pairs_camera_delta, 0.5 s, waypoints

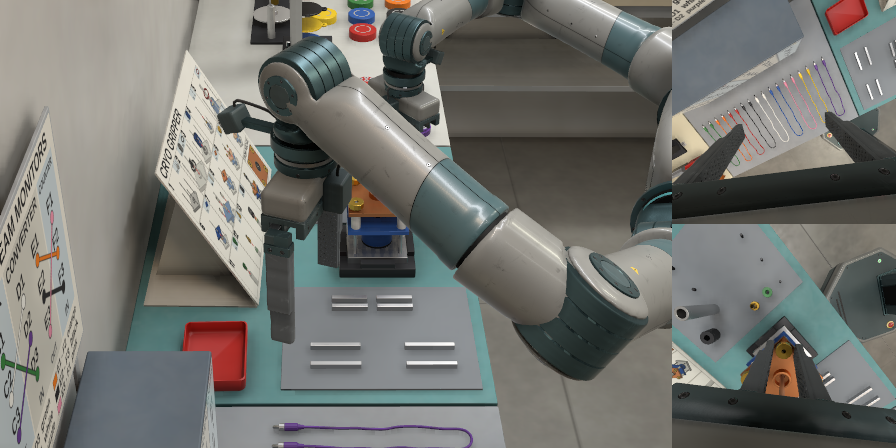R 111 -88 1943, 0 82 58, 65 44 -62, 32. L -32 74 1223, -1 82 58, 34 -54 77, 128. Base. Camera 1979, 1 -82 -58

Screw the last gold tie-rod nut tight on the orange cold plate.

R: position x=+0 y=+0 z=+0 rotation rx=+0.0 ry=+0.0 rz=-0.1 grip=-20 | L: position x=+0 y=+0 z=+0 rotation rx=+0.0 ry=+0.0 rz=+0.1 | base forward=+0 left=+0 turn_left=+0.0
